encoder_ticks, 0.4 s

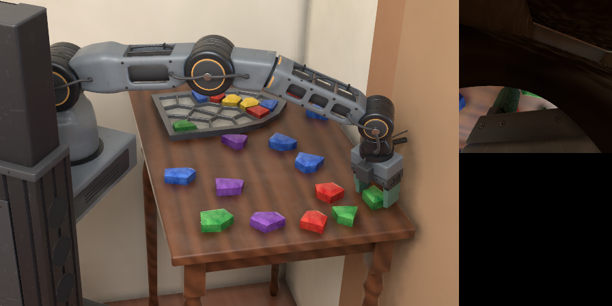R joints 75 74 37 9 62 -52, 253 -634 806, 17 -9 -98, -45 -89 1, 64. Torso joints 460. Base. Camera -1126 -833 1680, 81 31 -50, 38 -93 3
2905,2890,2467,2150,2753,1452,64,460,0,0,2048

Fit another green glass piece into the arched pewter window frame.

2905,2894,2464,2150,2752,1452,49,460,0,0,2048
